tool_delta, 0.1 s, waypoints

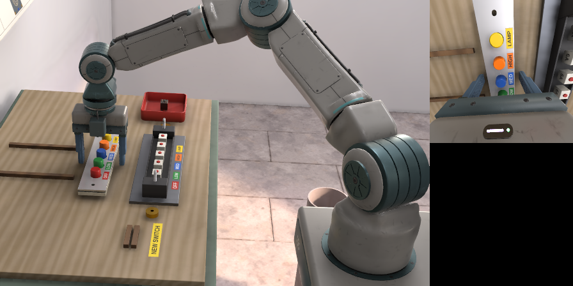R -205 755 1230, 0 100 0, 100 0 -1, 78. Base. Camera 1661, 3 50 87, 100 -5 0

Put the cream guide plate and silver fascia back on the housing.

R500499498501500500460 B500500500
